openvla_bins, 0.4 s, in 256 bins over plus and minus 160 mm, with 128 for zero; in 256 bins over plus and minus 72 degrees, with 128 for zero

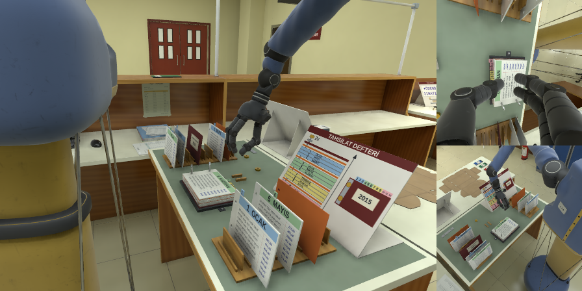R 72 10 971, -39 91 16, -83 -27 -48, 19, tips 0 -22 176, 15 20 178, -15 20 178. Base. Camera 1333, 3 -94 -33

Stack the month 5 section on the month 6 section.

150 140 60 134 133 114 32 128 128 128 128 128 128 128 128 128 128 128 128
